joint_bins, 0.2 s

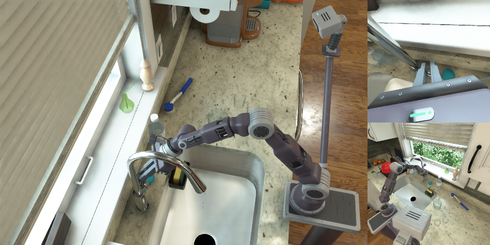R joints 5 36 16 85 16 21 -33, 701 69 157, 60 31 -74, 42 -91 -3, 12. Camera 372 629 1288, 17 -58 -80, -97 -23 -4

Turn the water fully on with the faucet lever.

155 123 166 171 145 64 92 1
